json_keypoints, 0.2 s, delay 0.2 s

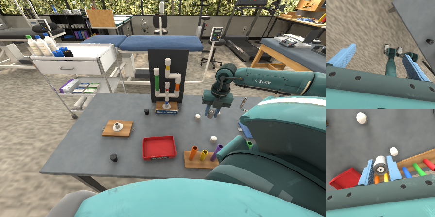R 296 -461 162, -1 0 -100, -75 -67 1, 30. L 426 336 320, 0 0 -100, 0 -100 0, 110. Base. Head -34 44. Camera 97 -47 581, 59 -41 -69, -57 -82 0
{"right": {"points": [297.1, -460.8, 282.4, 314.5, -444.3, 162.2, 277.3, -477.6, 162.5]}, "left": {"points": [425.9, 336.0, 440.3, 425.9, 271.1, 320.3, 425.9, 401.1, 320.4]}, "base": [0.0, 0.0, 0.000], "head": [-0.601, 0.765]}

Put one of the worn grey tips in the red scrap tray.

{"right": {"points": [313.6, -368.3, 250.1, 330.7, -351.9, 130.0, 294.7, -384.0, 130.2]}, "left": {"points": [426.0, 336.1, 440.3, 426.0, 271.1, 320.3, 426.0, 401.1, 320.3]}}
